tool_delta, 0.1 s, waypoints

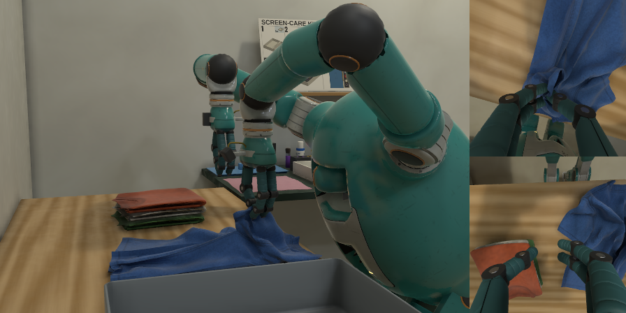R -32 205 1242, 0 100 0, 30 0 -95, 30, tips 0 -24 146, 12 24 147, -12 23 147. L 43 253 1015, -1 100 0, -55 0 84, 0, tips 0 5 147, 12 -7 147, -12 -7 147. Base. Camera 357, 0 14 99, 100 0 0

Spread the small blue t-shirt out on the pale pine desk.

R500500500500501500499t500500499i500499500m500500499 L510462485501500523500t500480489i500515493m500515493 B500499500
